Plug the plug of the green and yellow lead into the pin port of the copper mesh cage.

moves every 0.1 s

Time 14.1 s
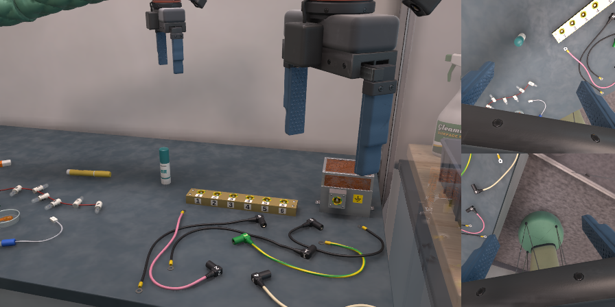C521 R522538352500600500541500409110e513404254 L464545499500600500540500409110e341514509

R499501498 L499500498500500500480
L501502496500498500500
L504505492500495500460
R500500499 L510512483500489500500
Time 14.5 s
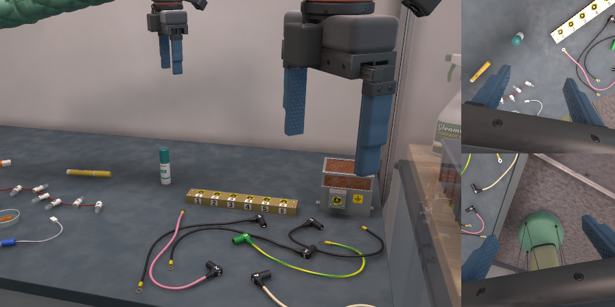C521 R522538352500600500540500409110e513404254 L465546497500600500546500411070e342515509

L516519474500482500480
L521526467500476500500
L524531461501471500489
L526534457501469500500
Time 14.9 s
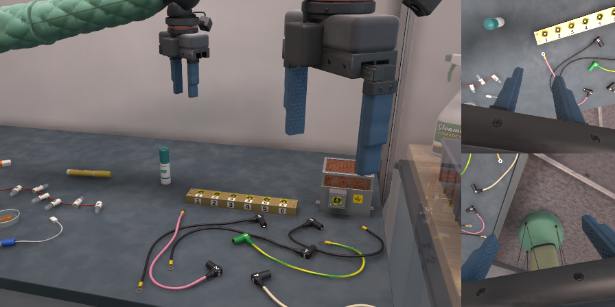C521 R522538352500600500541500409110e513404254 L475558483500600500575500434040e352526507

L527533457500469499500
L527533457500468499500
L527533457500468500500
L527534456500468500500
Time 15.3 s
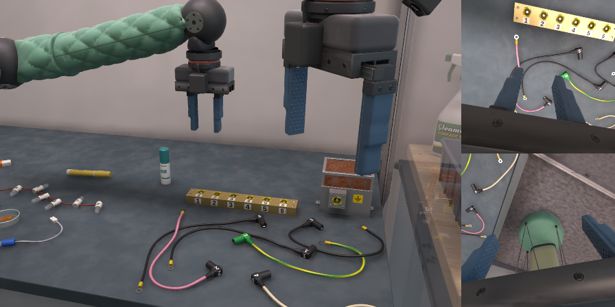C521 R522538352500600500540500409110e513404254 L487573464500600500597500476040e367542501

L527534457500469500500e536533481
L525533459500470499500e533518487
L524533461500471499500e532518485
L522532465501474500500e529525481
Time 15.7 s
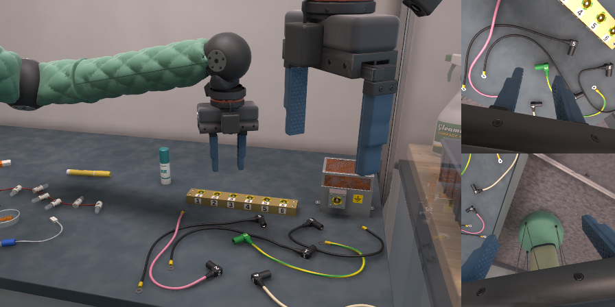C521 R522538352500600500540500409110e513404254 L497586449500600500599500516040e381552494

L519532468500477500500e526528477
L517529472500480499500
L514525477500483499500
L510519482500487500500
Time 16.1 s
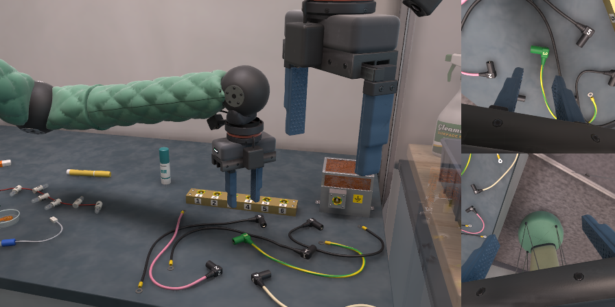C521 R522538352500600500540500409110e513404255 L505599436500600500588500547040e390563485

L507512488500492500500
L503507493501496499500
hold
L499501499500500500500
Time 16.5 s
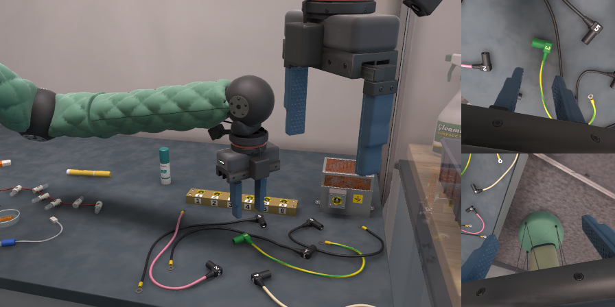C521 R522538352500600500540500409110e513404254 L506602434500600500585500552040e392567482

hold
hold
hold
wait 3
L499507501500500500481
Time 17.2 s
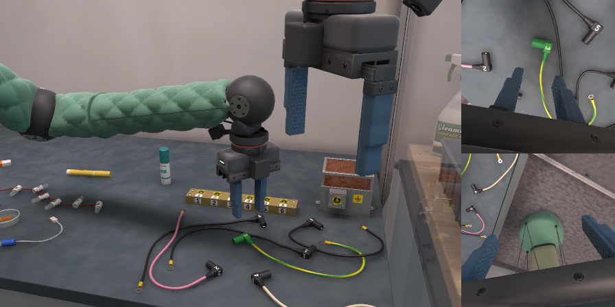C521 R522538352500600500540500409110e513404254 L506602434500600500586500552040e392567482

L500515503
L501523505
L502527506
L501527505e499505497
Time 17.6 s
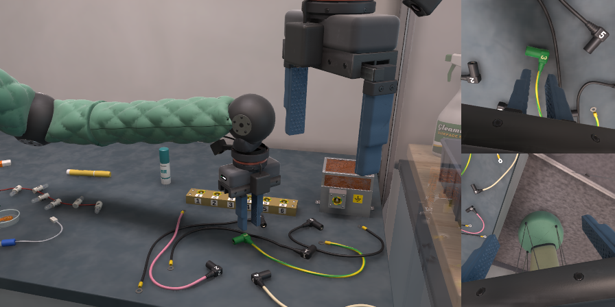C521 R522538352500600500540500409110e513404254 L507610436500600500585500552021e390569481

L501525503e500504497
L500519501
L500515500
L499512499
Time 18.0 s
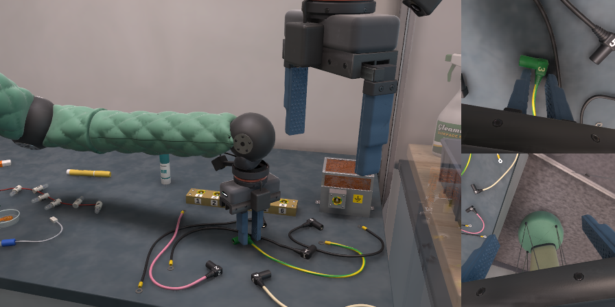C521 R522538352500600500540500409110e513404254 L507620438500600500585500552021e389571480

L500508499
hold
hold
L499500499500500500479
hold
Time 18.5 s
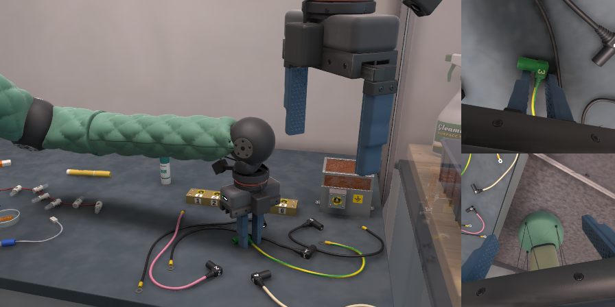C521 R522538352500600500540500409110e513404254 L507621438500600500585500552021e389571479

hold
hold
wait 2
L499496499
L500490499500501500500
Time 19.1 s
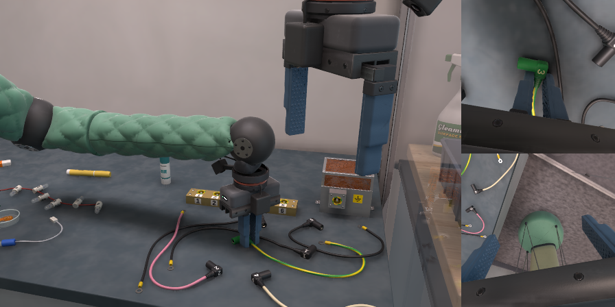C521 R522538352500600500540500409110e513404254 L507621438500600500585500552013e389571480

L503480500500506500500
L507472501500513500500
L513468502500522500500
L517472503500530500500e523478509
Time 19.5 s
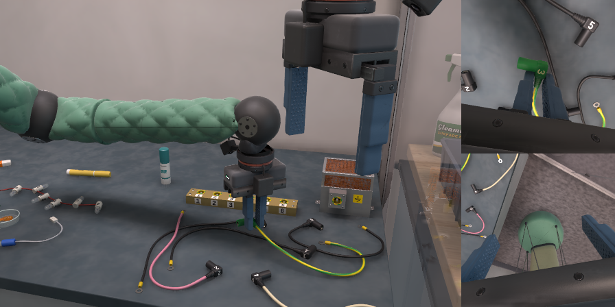C521 R522538352500600500540500409110e513404254 L509612438500600500592500540013e393566482

L520479504500535500500e525477508
L521487504500536500500
L521495503500537500500
L520498503500537499500
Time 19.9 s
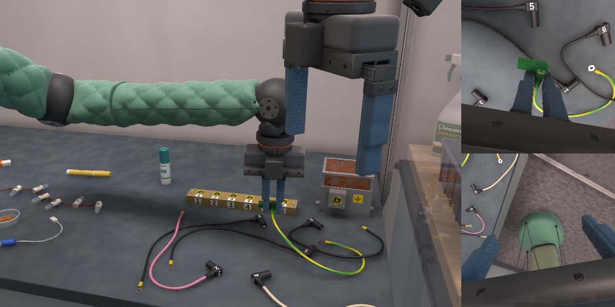C521 R522538352500600500541500409110e513404254 L520604440500600500598500482013e402558484

L521500504500537499500
L521500504500537500500
L520500504500537500500e522485499
L520499504500537500500
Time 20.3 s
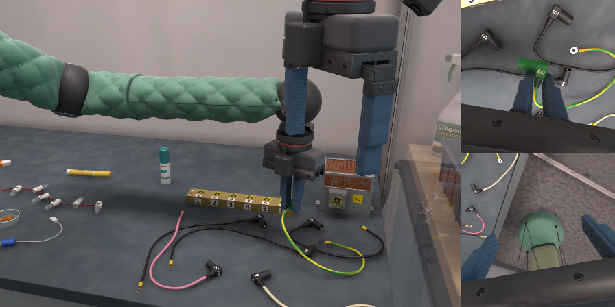C521 R522538352500600500540500409110e512404254 L528604442500600500578500437013e410552484

L521499503500536499500
L521500503500536499500
L521502504501538500500
L520504504501537500500
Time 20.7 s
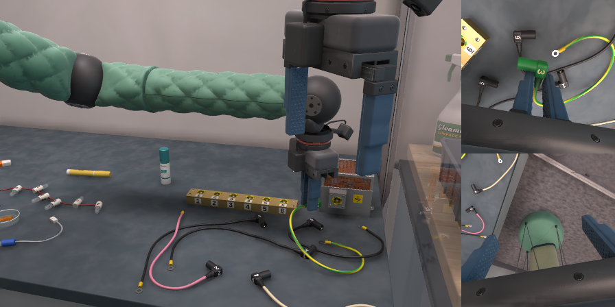C521 R522538352500600500540500409110e512404254 L538604444500600500527500404013e418548483

L519508503500535500500e521490493
L517511504500532500500
L513511503500524499500
L509508501500516499500
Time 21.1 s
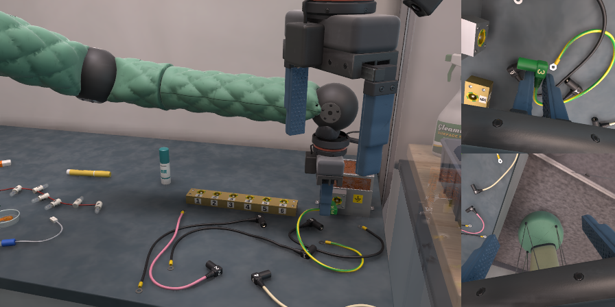C521 R522538352500600500540500409110e512404254 L545608446500600500485500401013e425545480

L503504500500508500500
hold
hold
hold
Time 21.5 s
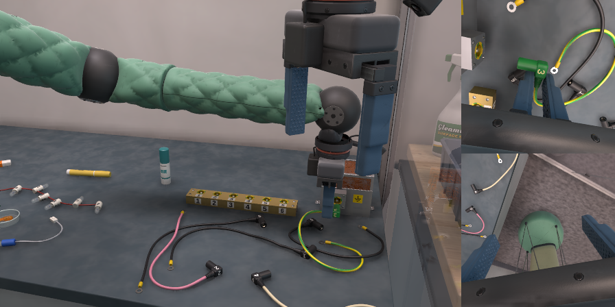C521 R522538352500600500540500409110e512404254 L547609446500600500475500403013e426544480

L501502506
L503504513
L504506518
L504506520
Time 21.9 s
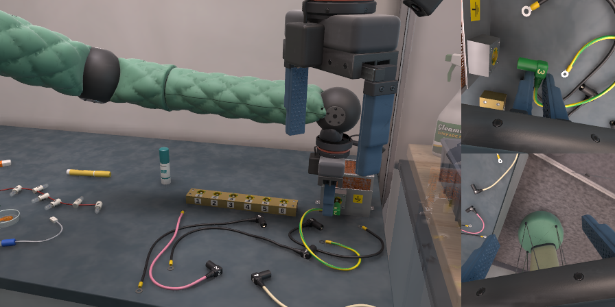C521 R522538352500600500540500409110e512404254 L549611452499600500475500403013e426544480

L503504517
L502501513501501499500
L502500509
L502500507
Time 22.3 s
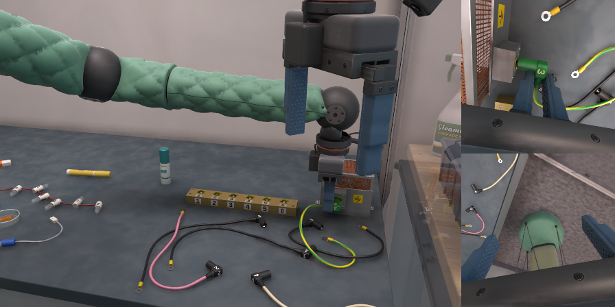C521 R522538352500600500540500409110e512404254 L550612457500600500474500403013e426544480

L501500506
L501500507
L501500506
L501500505
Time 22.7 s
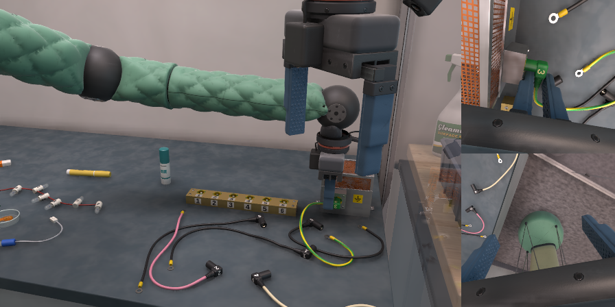C521 R522538352500600500540500409110e512404254 L551612460500600500474500403013e426544480

hold
L500500503
hold
hold
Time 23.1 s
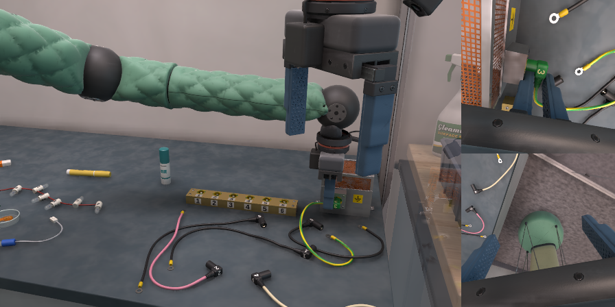C521 R522538352500600500540500409110e513404254 L551612460500600500474500403013e427544480

L500500500
L499500499501499500510
L499500499500499500504
hold
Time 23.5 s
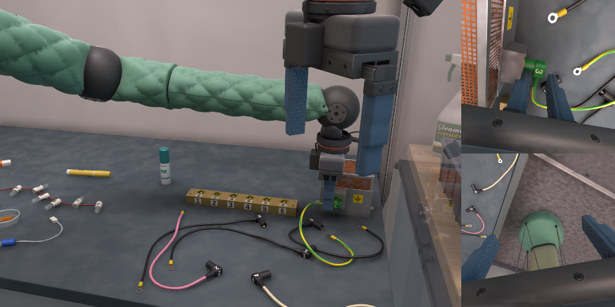C521 R522538352500600500541500409110e513404254 L550612459500600500475500403022e426544480

hold
L500499499
L499493498
L499487498
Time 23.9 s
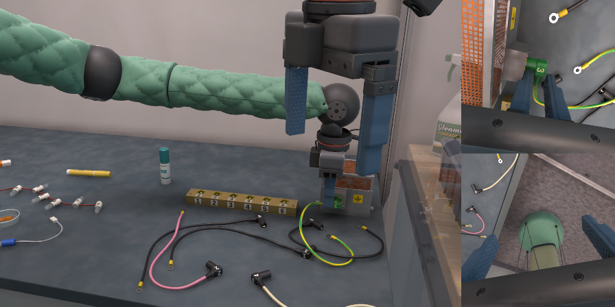C521 R522538352500600500540500409110e512404254 L550610460500600500475500403017e426543480

L500487498
L501490496500500500483
L502496489e509497496
L505501483
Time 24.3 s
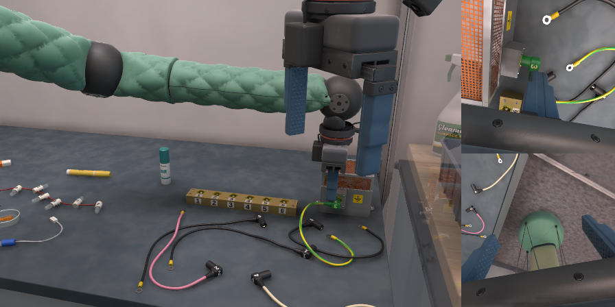C521 R522538352500600500540500409110e512404254 L552607457500600500475500403000e427542481

L505506483
L504511488
L502514495
L501513501
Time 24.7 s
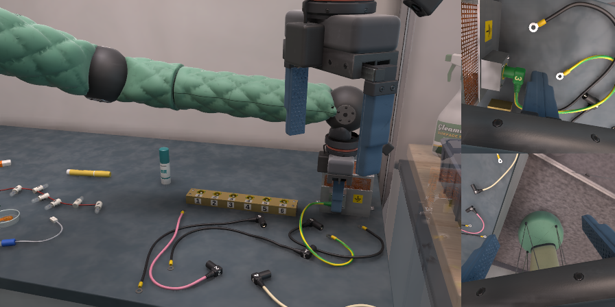C521 R522538352500600500541500409110e512404254 L553612453500600500475500403000e430543478

L501508505
L501502507
L501500508
L501500507
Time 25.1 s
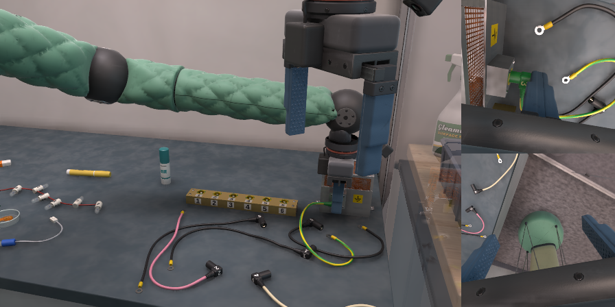C521 R522538352500600500540500409110e512404254 L554613455500600499475499403000e430544477

L502499509
L502499510
hold
R499501500
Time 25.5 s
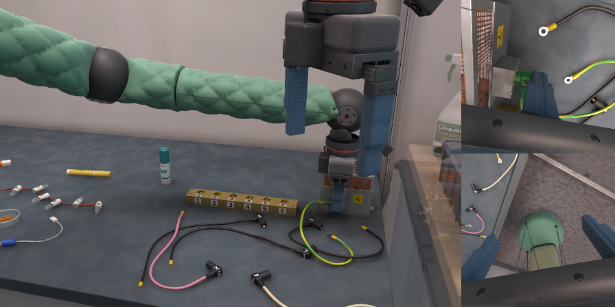C521 R522538352500600500541500409110e512404254 L554613456499600499475498403000e431544477

hold
L501500506502500499500
R499500500
L500500505
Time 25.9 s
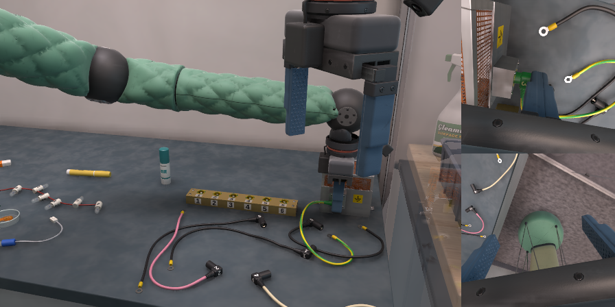C521 R522538352500600500541500409110e513404254 L554613456499600499475499403000e431544477

L499500501
L497498497
L494491496
L490484498501500499518
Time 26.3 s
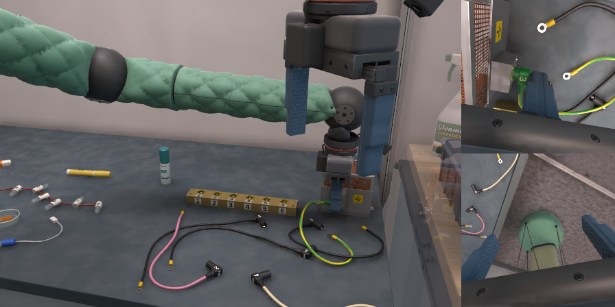C521 R523538352500600500541500409110e513404254 L553611456500600500475500403000e429544478

R498500499 L485485504
L483491508
L488497512
L494500515
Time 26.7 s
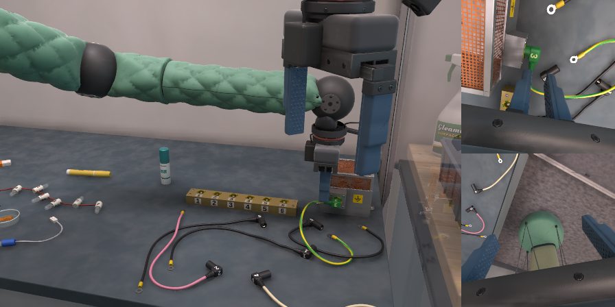C521 R522538352500600500540500409110e512404254 L548607460501600500475501403018e424542483

R500501499 L498505510e502497500
L500510504
L500511501
L499511498
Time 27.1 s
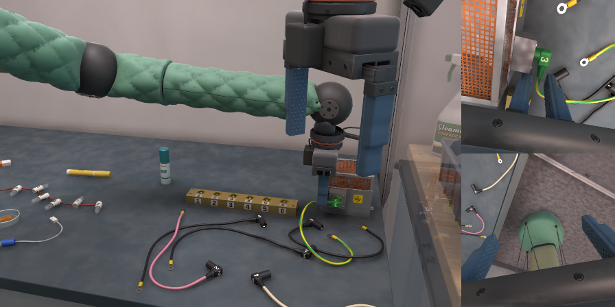C521 R523538352500600500541500409110e513404254 L548611462500600500475500403018e423542483

L498506495
L497502493
L498500495
L499500497
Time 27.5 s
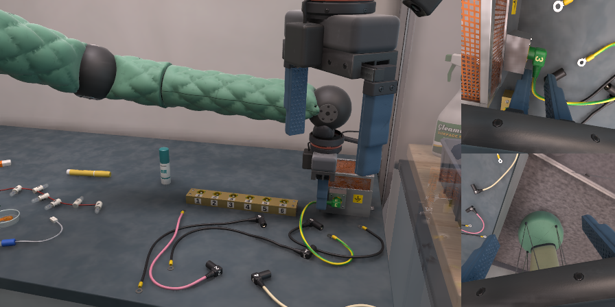C521 R522538352500600500541500409110e513404254 L547612461500600501475501403019e423543482

hold
hold
L500500501
L500499503
L500493503
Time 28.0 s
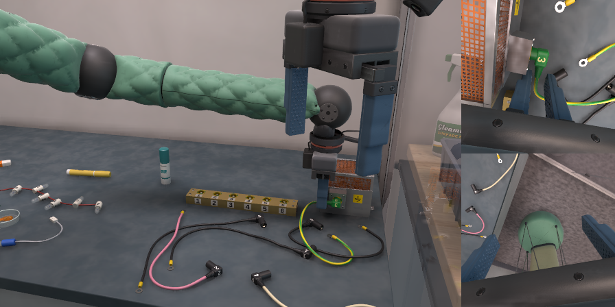C521 R522538352500600500540500409110e513404254 L547612461500600500475501403018e423543482

L500485500500500500522
L499477497
L498473493
L497471487
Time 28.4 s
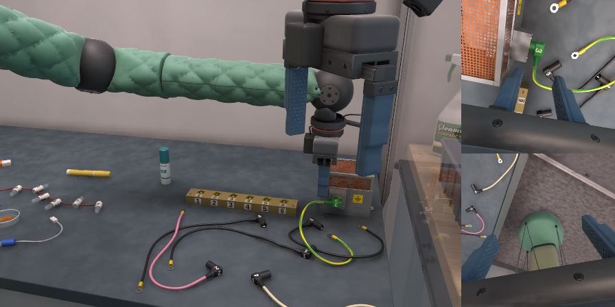C521 R522538352500600500540500409110e513404254 L547604460501600501475501403040e423540484

L496471482
L497476482
L498481485
L499491491
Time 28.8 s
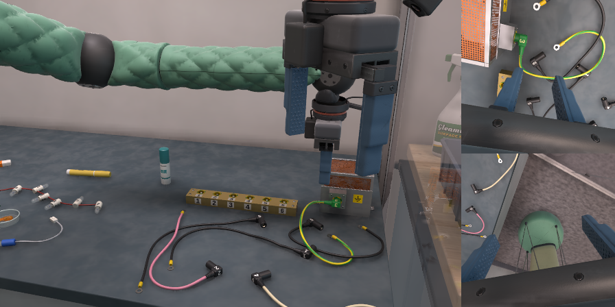C521 R522538352500600500541500409110e513404254 L546592453501600501475501403040e423538485

L499497496
hold
hold
hold
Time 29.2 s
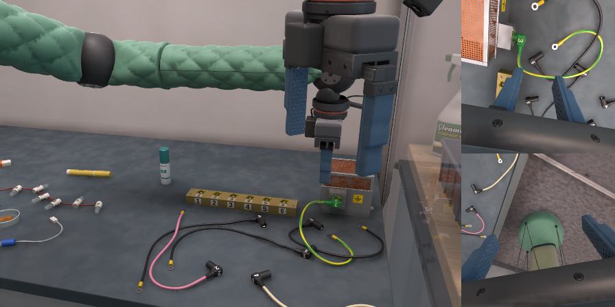C521 R522538352500600500540500409110e513404254 L546592453500600500475500403040e424537485

hold
hold
hold
hold
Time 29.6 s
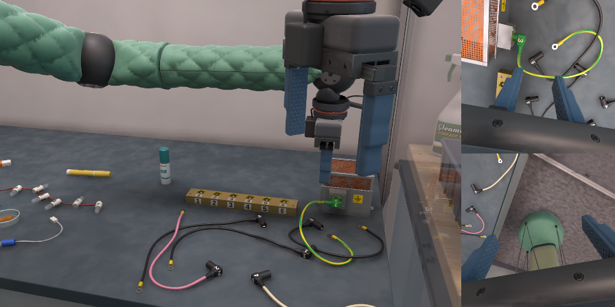C521 R522538352500600500540500409110e513404254 L546592453500600500475500403040e424537485

done
